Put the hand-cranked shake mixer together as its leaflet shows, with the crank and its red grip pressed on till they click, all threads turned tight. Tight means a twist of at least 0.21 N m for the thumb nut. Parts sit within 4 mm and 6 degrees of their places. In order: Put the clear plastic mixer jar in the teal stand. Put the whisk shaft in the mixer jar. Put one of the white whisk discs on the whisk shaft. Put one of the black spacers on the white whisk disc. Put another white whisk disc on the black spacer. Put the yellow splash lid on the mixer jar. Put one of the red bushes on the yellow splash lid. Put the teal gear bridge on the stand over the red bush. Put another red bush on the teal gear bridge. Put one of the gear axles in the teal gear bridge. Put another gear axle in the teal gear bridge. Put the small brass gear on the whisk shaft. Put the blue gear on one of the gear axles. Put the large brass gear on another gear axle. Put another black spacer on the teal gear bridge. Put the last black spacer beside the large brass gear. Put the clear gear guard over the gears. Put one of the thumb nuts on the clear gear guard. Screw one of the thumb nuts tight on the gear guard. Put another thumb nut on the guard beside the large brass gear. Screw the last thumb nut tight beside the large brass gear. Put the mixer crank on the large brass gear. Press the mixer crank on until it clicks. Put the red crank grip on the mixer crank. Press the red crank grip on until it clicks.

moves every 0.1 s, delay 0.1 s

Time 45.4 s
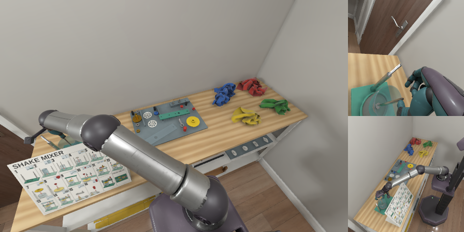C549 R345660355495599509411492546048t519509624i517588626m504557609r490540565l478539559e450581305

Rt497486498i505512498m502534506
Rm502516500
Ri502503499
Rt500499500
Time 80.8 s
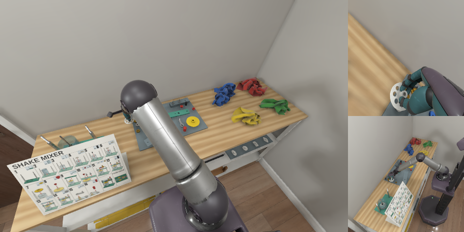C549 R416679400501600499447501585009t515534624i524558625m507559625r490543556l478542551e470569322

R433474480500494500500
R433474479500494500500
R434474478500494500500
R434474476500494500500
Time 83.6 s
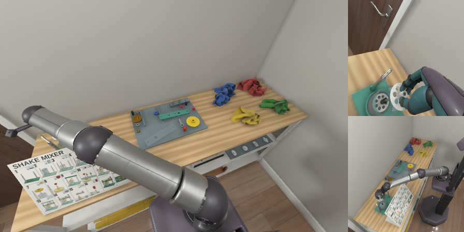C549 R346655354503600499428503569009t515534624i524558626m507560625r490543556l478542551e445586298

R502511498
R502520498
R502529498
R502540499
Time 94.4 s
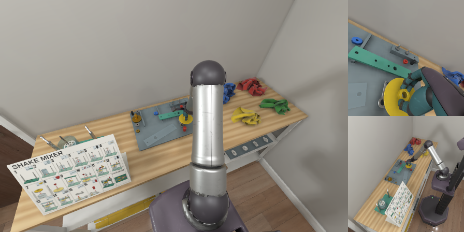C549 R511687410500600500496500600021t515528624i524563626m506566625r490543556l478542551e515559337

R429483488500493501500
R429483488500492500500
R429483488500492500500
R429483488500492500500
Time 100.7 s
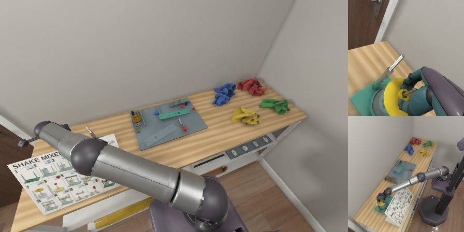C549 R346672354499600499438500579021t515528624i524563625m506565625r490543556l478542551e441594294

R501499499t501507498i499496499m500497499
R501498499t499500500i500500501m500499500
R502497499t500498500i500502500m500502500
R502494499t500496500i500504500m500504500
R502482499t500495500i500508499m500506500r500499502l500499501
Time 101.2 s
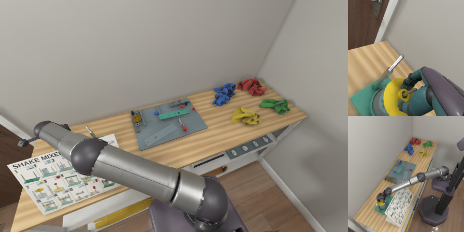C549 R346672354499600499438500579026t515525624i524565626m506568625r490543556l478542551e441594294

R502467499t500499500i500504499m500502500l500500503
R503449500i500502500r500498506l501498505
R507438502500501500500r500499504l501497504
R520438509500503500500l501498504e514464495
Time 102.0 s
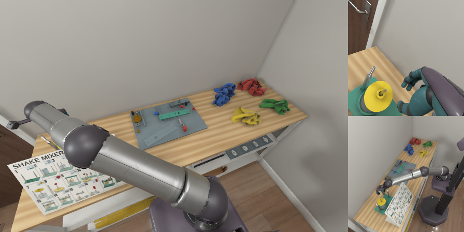C549 R359645360499600499443500582030t515524624i524570626m506570625r490541563l478539559e450572292

R570494532500507499500r500500502
R570499532500507499500
R570502532500507499500r500499501
R570505532500507500500r500499501
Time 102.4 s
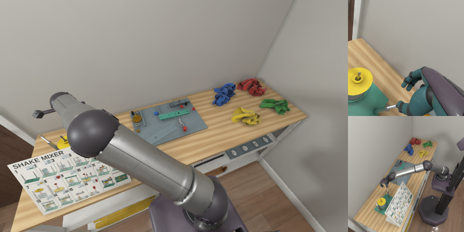C549 R380644371499600499449500586030t515524624i524570626m506570625r490541565l478539559e459561293

R571507532500507500500
R571509532500507500500
R570510532500507499500
R569511532501507499500
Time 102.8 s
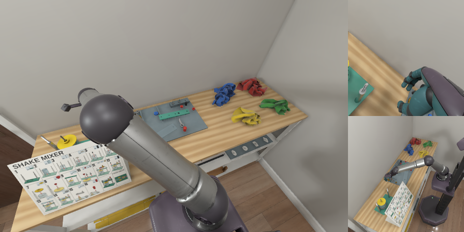C549 R402647381499600499456500590030t515524624i524570626m506570625r490540566l478539559e467555297

R569512531500507499500
R569513531500507500500
R569514531500507500500
R569515532500507500500
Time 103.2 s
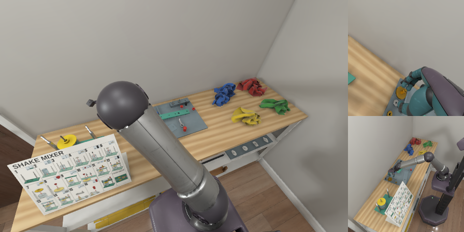C549 R423651392499600500463500593030t515524624i524570626m506570625r490540566l478539559e474551303

R569516532500507500500
R569516532500507500500
R569517531501507500500
R569517531501507500500
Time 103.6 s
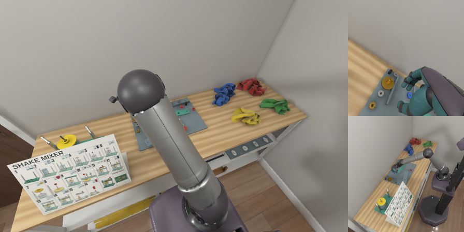C549 R444657402500600500470500595030t515524624i524570626m506570625r490540566l478539559e482551312

R568518531500507500500
R568519531500507500500
R568520531500507500500
R568521531500507499500
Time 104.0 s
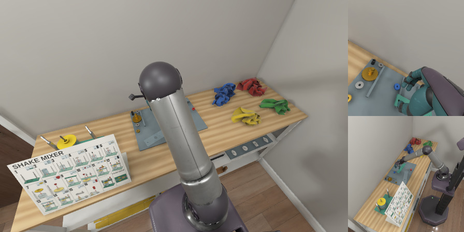C549 R465663412500600500478500597030t515524624i524570626m506570625r490540566l478539559e492553322

R568520531500507500500
R568521531500507500500
R568522531501507500500
R567523531501507500500
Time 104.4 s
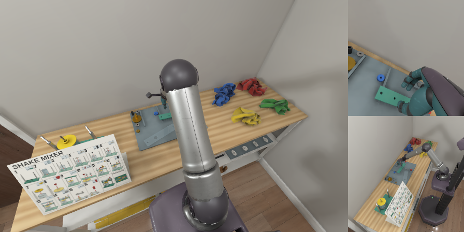C549 R486670422500600500485500599030t515524624i524570626m506570625r490540566l478539559e503557332

R566524531501507500500
R566525530500507500500
R566526530500507500500
R565527529500507500500
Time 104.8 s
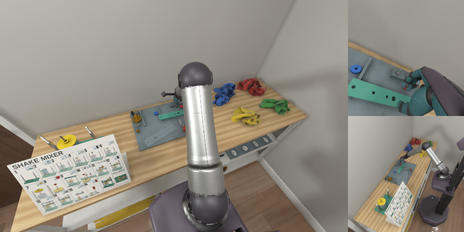C549 R506678432500600500492500600030t515524624i524570626m506570625r490540566l478539559e515565341

R565528529500507500500
R563530528501507500500
R560532527501507500500
R549531522501506500500
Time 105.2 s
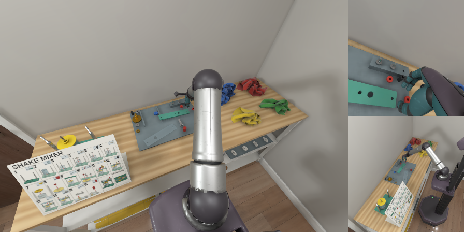C549 R525687442500600500500500600030t515524624i524570626m506570625r490540566l478539559e527576349

R537529516501505499500
R522520509
hold
hold
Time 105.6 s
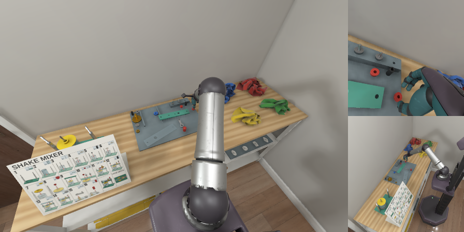C549 R535695446501600500504500600030t515524624i524570626m506570625r490540566l478539559e531584352

R501500499500500500500
hold
hold
R498505498
R497511498500500501500
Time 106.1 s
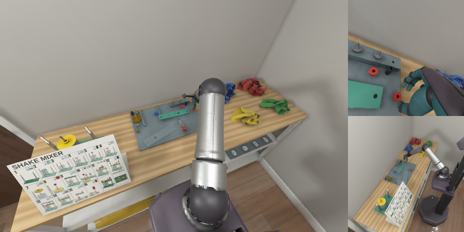C549 R535695446501600500504500600030t515524624i524570626m506570625r490540566l478539559e531585352

R497516498
R499517498
R500514499
R500510499t500504501i500494500m500496501
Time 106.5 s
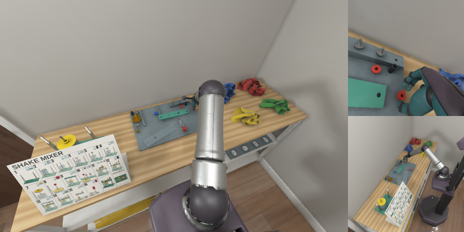C549 R534701446500600500504500600030t515524624i524570626m506570625r490540566l478539559e532588354

R500505499
R500502499t500505500i500494500m500495500
Rt500506500i500494500m500494500
Rt500506500i500494500m500494500
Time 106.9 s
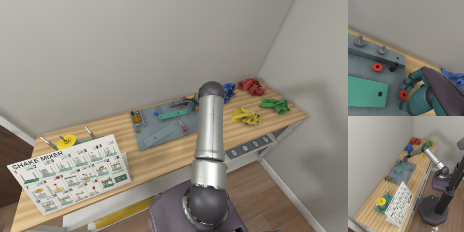C549 R534702446500600500504500600019t515529625i524563626m506564626r490540566l478539559e532589354

Rt500501500i500498500m500499500
Rt500506498i499498499m500498499
Rt501511496i499496498m500496497r500500497l501501498
Rt501513496i499494498m500495497
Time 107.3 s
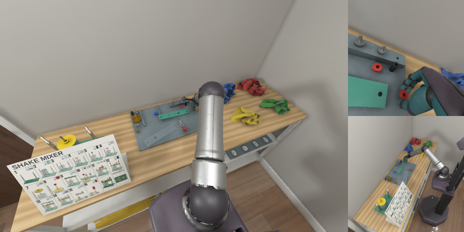C549 R534702446500600500504500600016t515531625i524561626m506563626r490540565l478539559e532590354

Rr500500497l501501497
R500498499t501511497i499494498m500494498r500500497
R500492499l500500498
R500484499r500500497l500500498
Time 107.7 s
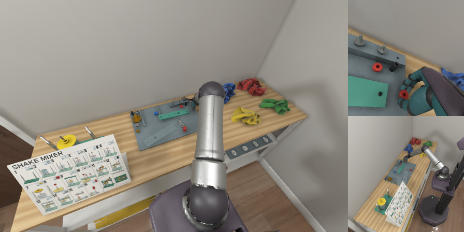C549 R534702446500600500504500600016t515531624i524561625m507563625r490540561l479540556e532589354

R500476499
R500473499r500501497l500501498
R499479499
R499487499r500501498l500501498
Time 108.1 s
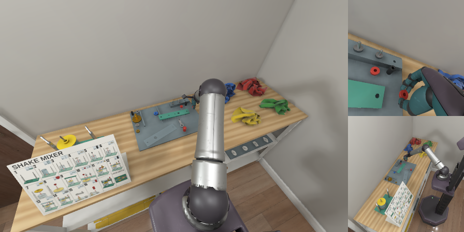C549 R534695446500600500504500600016t515531624i524561625m507563625r490541558l478541553e532584352

hold
hold
Rr499501499l500500499
hold
hold
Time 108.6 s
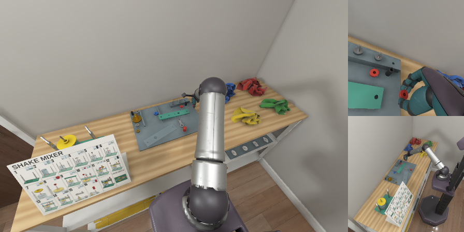C549 R534694446500600500504500600016t515531624i524561625m507563625r490542556l478542551e532583352

hold
hold
R499499498
hold
hold
R499499499
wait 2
R487497494500499500500
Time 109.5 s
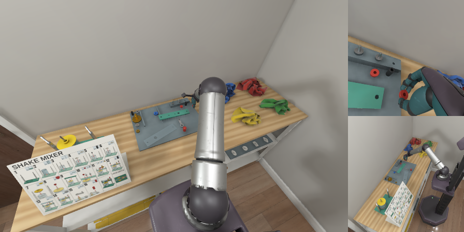C549 R534694446500600500504500600016t515531624i524561625m507563625r490542556l478542551e531583352

R472494488500497500500
R454489481500494500500
R443487476500492500500
R435485474500490500500
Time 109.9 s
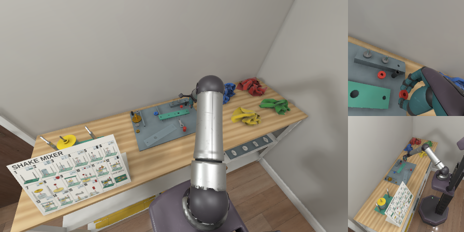C549 R525692442500600500500500600016t515531624i524561625m507563625r490542556l478542551e525578350

R432485473500490500500
R431485474500490500500
R431485474500490500500
R430484474500490500500
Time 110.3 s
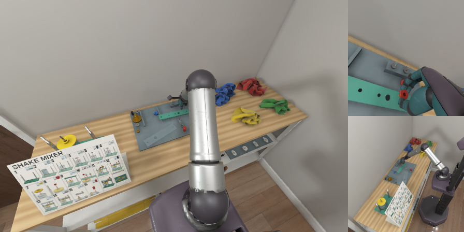C549 R504687435500600500490500599016t515531624i524561625m507563625r490542556l478542551e514571346

R430484474500490500500
R430484474500490500500
R430485474500490500500
R431485474499490500500
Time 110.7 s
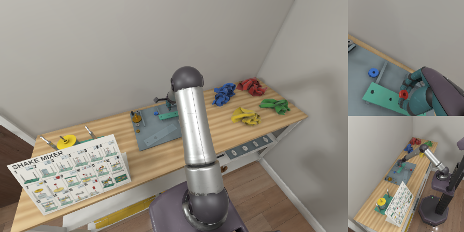C549 R482683427500600500479500598016t515531624i524561625m507563625r490542556l478542551e502566340

R431485474500490500500
R431484474500490500500
R431484474500490500500
R431484473500490500500
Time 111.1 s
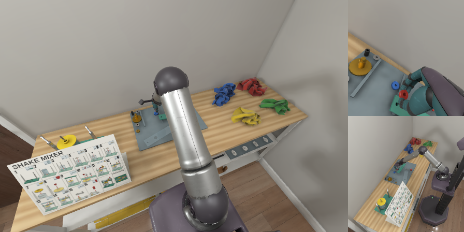C549 R460678419500600500468500595016t515531624i524561625m507563625r490542556l478542551e491563333

R431485473500490500500
R431485472500490500500
R432485472500490500500
R432484472500490501500
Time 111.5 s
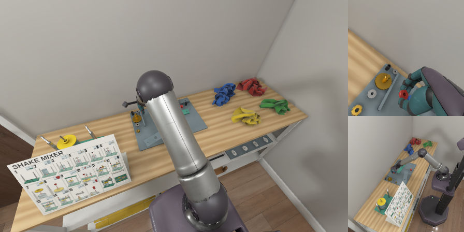C549 R438674410501600500458500591016t515531624i524561625m507563625r490542556l478542551e480563326

R433484472500490501500
R433484471500490501500
R433485471500490500500
R433485470500489500500
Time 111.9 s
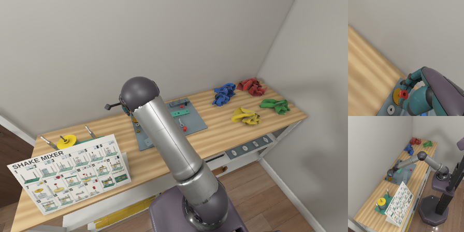C549 R417669402500600500449500586016t515531624i524561625m507563625r490542556l478542551e472564320

R433485469500490500500
R434484468500490500500
R434484467500490500500e473515482
R435484467500490501500
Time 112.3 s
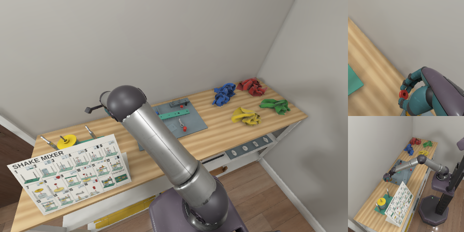C549 R395664392501600500439501580016t515531624i524561625m507563625r490542556l478542551e464568314

R435484466500490501500
R436485464500490501500
R437484462500490501500
R438484460500490500500
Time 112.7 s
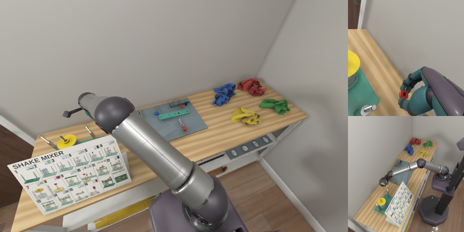C549 R375660382500600500431500572016t515531624i524561625m507563625r490542556l478542551e457573310

R440485458500490500500
R442485456501490500500
R447486455501490501500
R456487457500491501500
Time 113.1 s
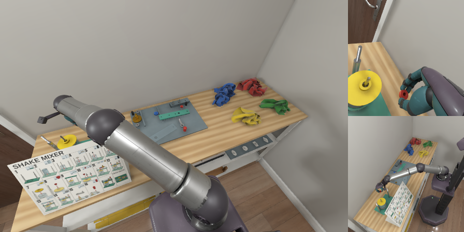C549 R355655369501600500424500564016t515531624i524561625m507563625r490542556l478542551e450582306

R468490463500493501500
R481493476
hold
R498498495
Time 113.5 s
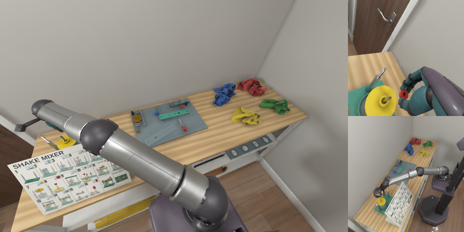C549 R345653358500600500419500559016t515531624i524561625m507563625r490542556l478542551e447586304

hold
hold
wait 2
R503499499
hold
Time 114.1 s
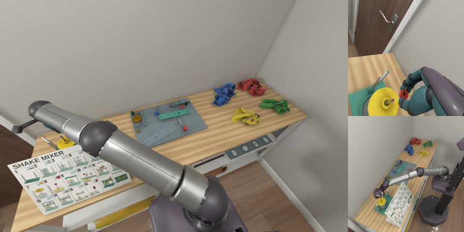C549 R344653358500600500419500559016t515531624i524561625m507563625r490542556l478542551e447586303

R503498499
hold
hold
hold
